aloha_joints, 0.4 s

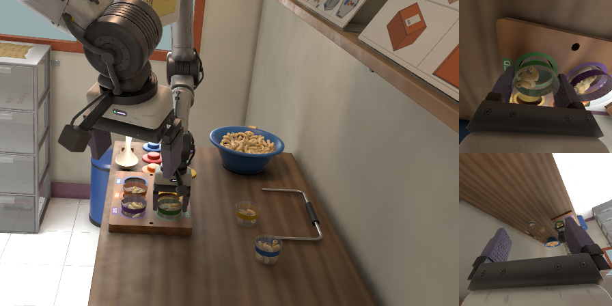R joints 46 113 -70 123 113 -60 -84, 255 -506 472, 2 31 -95, -100 7 0, 94. L joints -3 30 -73 103 7 -73 4, 122 108 55, -1 0 -100, -93 -36 1, 68. Torso joints 630. Base. Camera 503 -1142 775, -17 91 -39, 96 24 13
[-0.046, 0.531, -1.274, 1.804, 0.115, -1.281, 0.078, 0.72, 0.803, 1.980, -1.222, 2.145, 1.968, -1.050, -1.459, 1.00, 0.630, 0.000, 0.000, 0.000]

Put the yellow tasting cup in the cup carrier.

[-0.046, 0.532, -1.274, 1.805, 0.114, -1.281, 0.078, 0.83, 0.803, 1.980, -1.221, 2.145, 1.968, -1.050, -1.459, 1.00, 0.630, 0.000, 0.000, 0.000]
